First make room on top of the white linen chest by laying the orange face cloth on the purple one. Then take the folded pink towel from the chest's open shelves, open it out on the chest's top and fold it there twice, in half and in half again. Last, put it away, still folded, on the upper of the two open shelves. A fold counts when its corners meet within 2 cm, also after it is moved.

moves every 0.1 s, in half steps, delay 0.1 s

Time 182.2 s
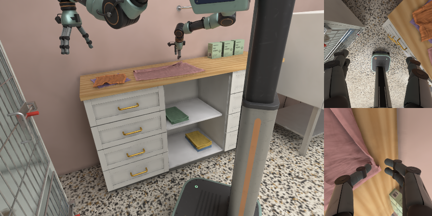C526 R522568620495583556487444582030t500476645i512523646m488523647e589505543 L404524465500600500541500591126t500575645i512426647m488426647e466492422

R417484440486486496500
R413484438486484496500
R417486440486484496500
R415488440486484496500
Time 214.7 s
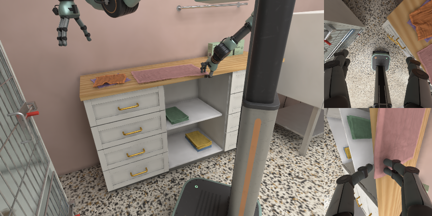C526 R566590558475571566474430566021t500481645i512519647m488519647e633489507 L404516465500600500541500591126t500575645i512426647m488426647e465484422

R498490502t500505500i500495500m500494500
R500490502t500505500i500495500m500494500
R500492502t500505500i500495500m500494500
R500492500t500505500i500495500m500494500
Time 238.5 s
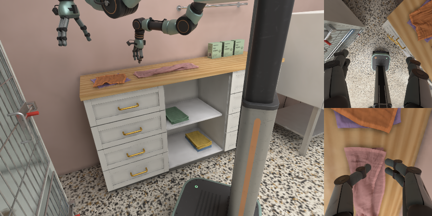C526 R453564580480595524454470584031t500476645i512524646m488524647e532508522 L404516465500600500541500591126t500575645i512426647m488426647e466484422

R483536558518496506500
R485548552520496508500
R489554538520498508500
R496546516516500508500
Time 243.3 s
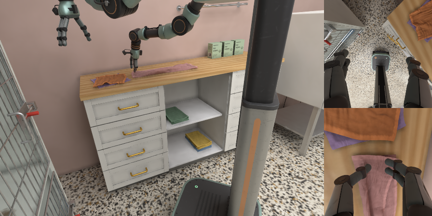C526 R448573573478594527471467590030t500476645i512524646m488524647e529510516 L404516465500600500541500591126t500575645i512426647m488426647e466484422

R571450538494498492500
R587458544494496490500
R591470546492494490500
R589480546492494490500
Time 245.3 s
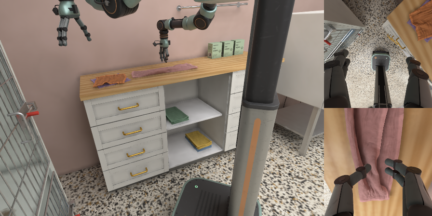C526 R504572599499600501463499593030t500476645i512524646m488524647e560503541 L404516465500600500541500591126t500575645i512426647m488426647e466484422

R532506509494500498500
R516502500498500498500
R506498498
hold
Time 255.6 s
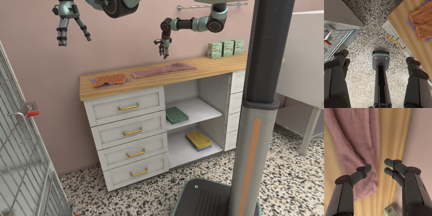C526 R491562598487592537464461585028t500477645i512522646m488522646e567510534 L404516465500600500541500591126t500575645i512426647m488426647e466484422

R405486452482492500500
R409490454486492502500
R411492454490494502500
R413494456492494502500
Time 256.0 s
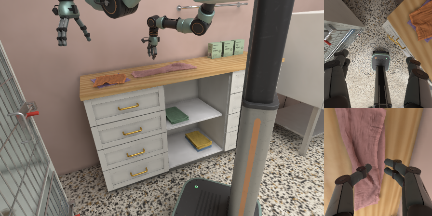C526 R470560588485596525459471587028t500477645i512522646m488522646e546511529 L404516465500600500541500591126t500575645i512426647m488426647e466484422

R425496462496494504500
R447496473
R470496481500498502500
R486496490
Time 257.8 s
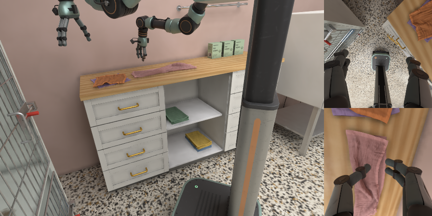C526 R462561584482596522450472582033t500474645i512525646m488524647e539509526 L404516465500600500541500591126t500575645i512426647m488426647e466484422

R571508530504468492500
R575508534504466492500
R579508536504464490500
R575508532504466490500
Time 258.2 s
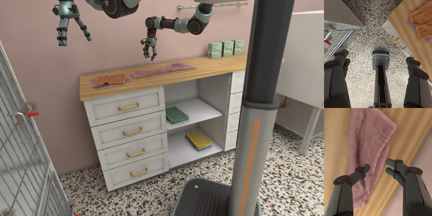C526 R477563591483596521430473566034t500474645i512525646m488525647e552510532 L404516465500600500541500591126t500575645i512426647m488426647e466484422

R577508534504464492500
R577508534506464492500
R577508534506466492500
R577508534504464492500
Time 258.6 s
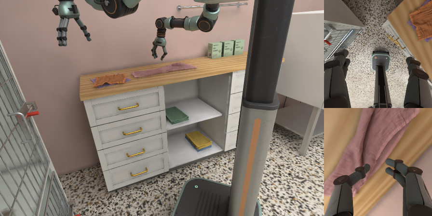C526 R496566600483597520412476541034t500474645i512525646m488525647e567506538 L404516465500600500541500591126t500575645i512426647m488426647e466484422

R577508536504464492500
R577508534504466492500
R577508532504464492500
R577508534504464492500
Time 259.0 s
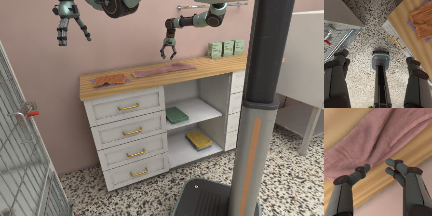C526 R510568607484597519404480519034t500474645i512525646m488525647e578500543 L404516465500600500541500591126t500575645i512426647m488426647e466484422

R577508534504464492500
R575506532504464492500
R577508534506464492500
R575508534506466492500
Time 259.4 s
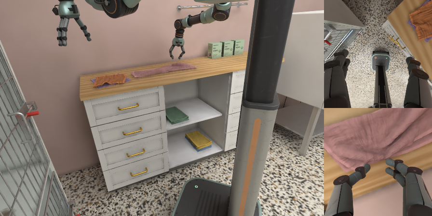C526 R526570615484597518401486492034t500474645i512525646m488525647e586493546 L404516465500600500541500591126t500575645i512426647m488426647e466484422

R573506532504466492500
R563504525502470494500
R548504517502478496500
R528500511502486498500
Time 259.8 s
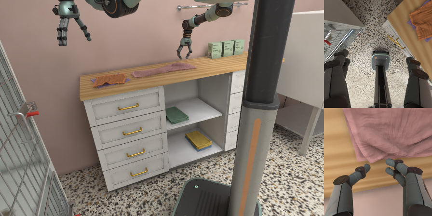C526 R540572622485597516405490470034t500474645i512525646m488525647e589489548 L404516465500600500541500591126t500575645i512426647m488426647e466484422

R512498502502494498500
hold
hold
hold
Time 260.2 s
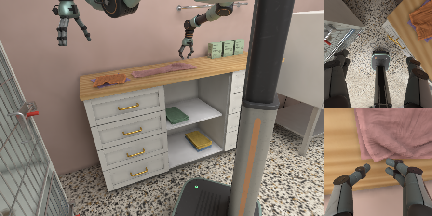C526 R541573623485597517406491468034t500474645i512525646m488525647e589489548 L404516465500600500541500591126t500575645i512426647m488426647e466484422

R502498496
R504502498
R504512500
R504522502
R506528502
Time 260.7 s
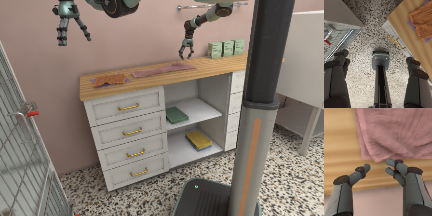C526 R541575623485598517406491468034t500474645i512525646m488525647e587491547 L404516465500600500541500591126t500575645i512426647m488426647e466484422

R506530504
R506530504
R506526504
R506522502
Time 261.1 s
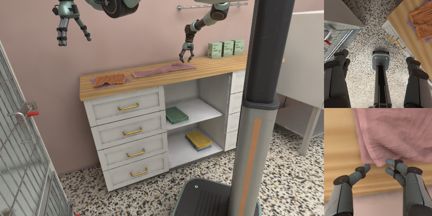C526 R543583625485598516406491468034t500474645i512525646m488525647e580495547 L404516465500600500541500591126t500575645i512426647m488426647e466484422

R504516500
hold
R502498496
hold
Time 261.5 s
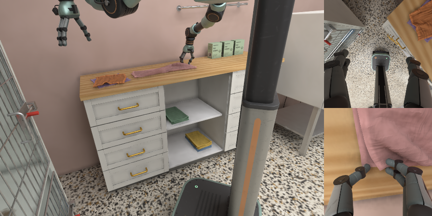C526 R543585625485597517406491468034t500474645i512525646m488525647e577496547 L404516465500600500541500591126t500575645i512426647m488426647e466484422

hold
R498496496t500505500i500496500m500495500
R496496496
R494496494t500505500i500496500m500495500
R494496494t500505500i500496500m500495500
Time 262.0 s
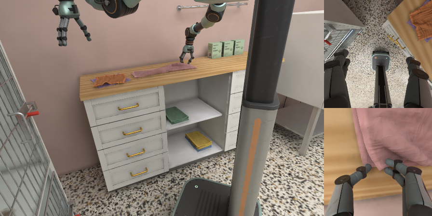C526 R542585625485597517406491468027t500478645i512522646m488521647e576496546 L404516465500600500541500591126t500575645i512426647m488426647e466484422

R496496494t500505500i500496500m500495500
R496496494t500505500i500496500m500495500
R496496494t500505500i500496500m500495500
R496496494t500505500i500496500m500495500
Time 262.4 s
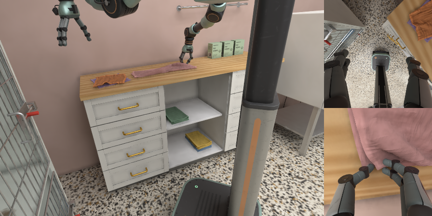C526 R541585625485597517406491468016t500484645i512518646m488515647e576496546 L404516465500600500541500591126t500575645i512426647m488426647e466484422

R494496494t500505500i500496500m500495500
R494496494t500505500i500496501m500495500
R494494494t500505500i500496501m500495500
R496496494t500505500i500496500m500495500
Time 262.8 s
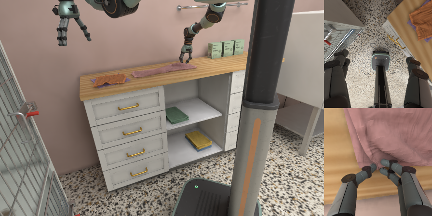C526 R540585624485597517406491468004t500490645i512513647m488510647e576497546 L404516465500600500541500591126t500575645i512426647m488426647e466484422

R498496496t500505500i500495500m500495500
Rt500505500i500494500m500495500
Rt500506500m500494500
Ri500493499m500494499
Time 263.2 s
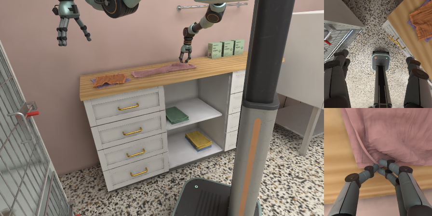C526 R539585624485597517406491468000t500494646i512509648m488504647e576497546 L404516465500600500541500591126t500575645i512426647m488426647e466484422

R506492496i500492499
R510486498502500502500i500491498m500497499
R516476498506500502500t500510495i500492496m500494497
R520468498508500502500t500521488i500484491m500485492
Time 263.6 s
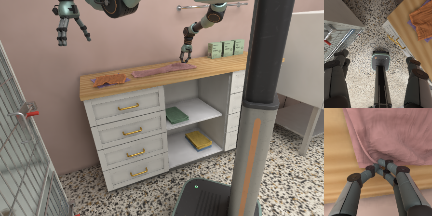C526 R540583624485597518406491468000t500495647i512506648m488502647e581496546 L404516465500600500541500591126t500575645i512426647m488426647e466484422

R518470496506500502500t500529480i500479487m500477486
R512478496t500530479i500478487m500475485
R506488496502500502500i500479488m500476486
Rt500524483
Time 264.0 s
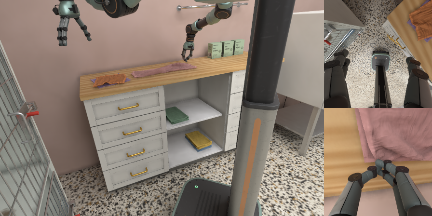C526 R543578624484596521406491467000t500504643i512500644m488496644e588492546 L404515465500600500541500591126t500575645i512426647m488426647e466484422

Rt500490503i500505502m500509503
hold
hold
Rt500493503i500503502
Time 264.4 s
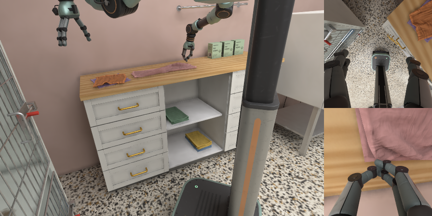C526 R543578624483596522406491467000t500502642i512501645m488497644e589492546 L404516465500600500541500591126t500575645i512426647m488426647e466484422

Rt500493503i500504502m500508503
hold
Rt500494502m500507503
R500496496498502500500t500492502i500506502m500509503
R500492496498506500500t500482503i500515503m500519504
R500488496496512500500t500475503i500524503m500528504
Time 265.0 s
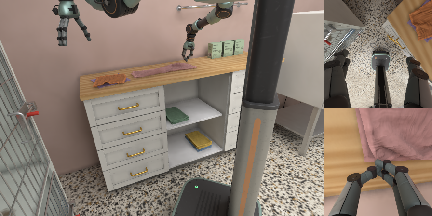C526 R543578624483596521406490469000t500501642i512501645m488497643e588492547 L404516465500600500541500591126t500575645i512426647m488426647e466484422

R500484496494520500500t500471504i500529503m500534505
R500480498492528502500t500473503i500521501
R500476498490532502500t500487500i500511499
R498474496490534502500t500495500i500504499
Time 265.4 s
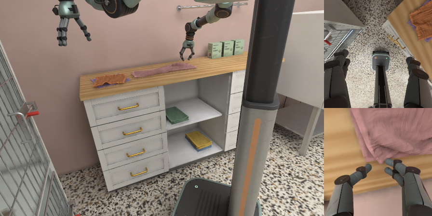C526 R543575624486597519402489485040t500471645i512529648m488528648e587491548 L404516465500600500541500591126t500575645i512426647m488426647e466484422

R498474496490536500500m500501499
R498474496490536500500i500499500
R498474498492536500500t500501500
R498474496492536498500
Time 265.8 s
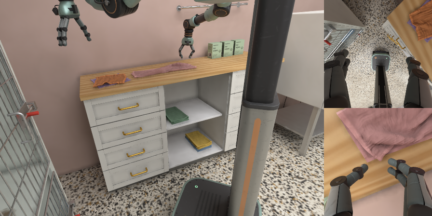C526 R542570624491599514402489516044t500469645i512530647m488530647e585489549 L404516465500600500541500591126t500575645i512426647m488426647e466484422

R498476496492534498500
R498476496492534498500m500499500
R498476496492536498500
R498474496494536498500
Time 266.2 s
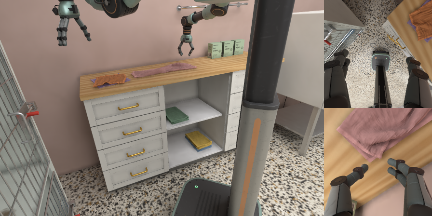C526 R541565624496599510409492541043t500469645i512530647m488530647e582489550 L404516465500600500541500591126t500575645i512426647m488426647e466484422

R498474496494536498500
R498474496494534498500
R498476496494534496500
R498476496494536496500
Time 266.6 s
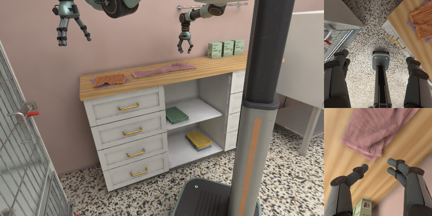C526 R541561624499600506421495561043t500469645i512530647m488529647e579488552 L404516465500600500541500591126t500575645i512426647m488426647e466484422

R498476496494536496500
R498476496496534496500
R498476496496532496500
R500480496498526496500
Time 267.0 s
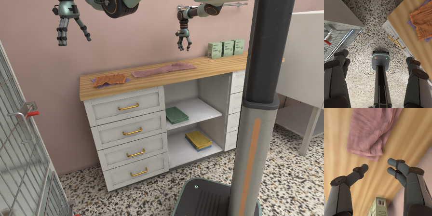C526 R540557624504600502440501580043t500469645i512530647m488529647e575487553 L404516465500600500541500591126t500575645i512426647m488426647e466484422

R500486496498518496500
R502492496500510498500
R502494494500504500500
hold
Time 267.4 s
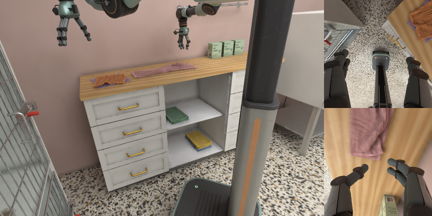C526 R540555624506600500450503587043t500469645i512530647m488529647e573486553 L404516465500600500541500591126t500575645i512426647m488426647e466484422

R502496496
hold
hold
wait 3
R502496494
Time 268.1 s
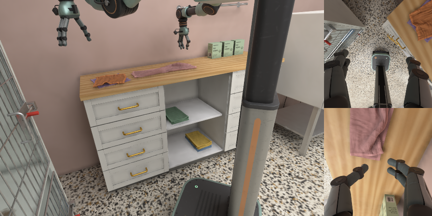C526 R540555624506600500450503587043t500469645i512530647m488529647e573486553 L404516465500600500541500591126t500575645i512426647m488426647e466484422

hold
hold
hold
R502500496 L502502496
R500510496e492514500 L502512496e498510500
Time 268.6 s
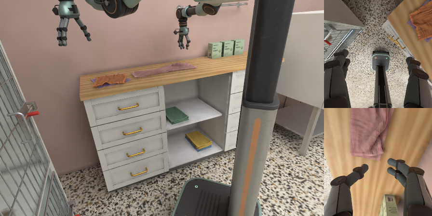C526 R540555624506600500450503587043t500469645i512530647m488529647e573486553 L404516465500600500541500591126t500575645i512426647m488426647e466484422

R500526496e492532500 L502528496e498526500
R502542496e492544500 L502544498e498538500
R502550496e488546500 L500552498e500544500
R500548496e490546500 L502550498e500542500
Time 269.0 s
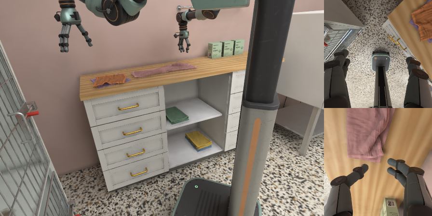C526 R540564624506600500450503587043t500469645i512530647m488529647e573495553 L404525465500600500541500591126t500575645i512426647m488426647e466493422

R500538496e492542500 L502540496e498538500
R502536496e494542500 L502538496e498538500
R502534496e496540500 L502534496e498536500
R502528496e498538502 L502528496e496534502
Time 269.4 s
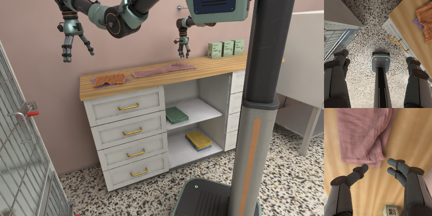C526 R540574624505600500450503587043t500469645i512530647m488529647e572504553 L404535465500600500541500591126t500575645i512426647m488426647e466502422

R502514496e500526502 L502514496e496520502
hold
hold
hold
